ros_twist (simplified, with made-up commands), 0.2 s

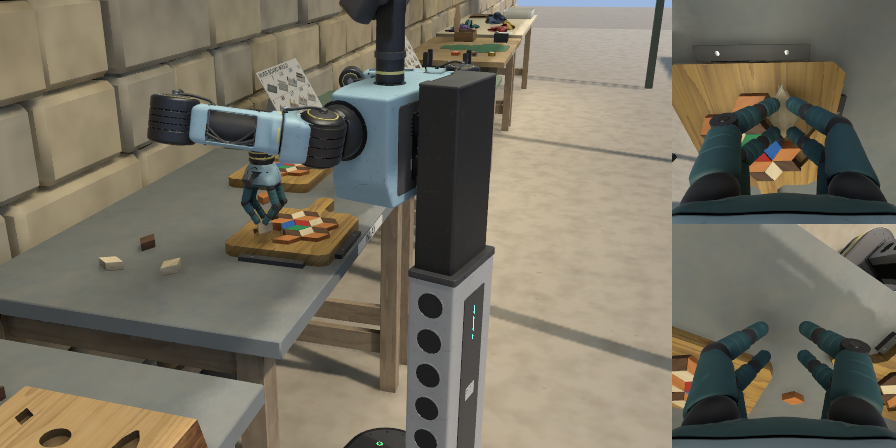R 393 -390 115, 0 0 -100, -67 74 1, 31, tips 18 -24 131, 19 23 131, -19 24 131, -19 -24 131. L 335 91 87, 1 1 -100, 97 24 1, 5, tips 19 9 130, 19 -12 130, -19 -12 130, -19 11 130. Base. Camera -699 1342 672, 52 -78 -35, -84 -55 -1

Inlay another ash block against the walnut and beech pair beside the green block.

right_twist: {linear: {x: 0.002, y: 0.000, z: 0.000}, angular: {x: 0.00, y: 0.00, z: 0.00}}
right_gripper: {position: 0.031}
right_thumb: {thumb_x: 0.000, thumb_y: 0.000, thumb_z: 0.000}
right_index: {index_x: 0.000, index_y: 0.000, index_z: 0.000}
right_middle: {middle_x: 0.000, middle_y: 0.000, middle_z: 0.000}
right_ring: {ring_x: 0.000, ring_y: 0.000, ring_z: 0.000}
left_twist: {linear: {x: -0.034, y: -0.064, z: -0.027}, angular: {x: 0.04, y: 0.01, z: 0.07}}
left_gripper: {position: 0.000}
left_thumb: {thumb_x: 0.000, thumb_y: 0.000, thumb_z: 0.000}
left_index: {index_x: 0.000, index_y: 0.000, index_z: 0.000}
left_middle: {middle_x: 0.000, middle_y: 0.000, middle_z: 0.000}
left_ring: {ring_x: 0.000, ring_y: 0.000, ring_z: 0.000}
cmd_vel: {linear: {x: 0.000, y: 0.000}, angular: {z: 0.00}}
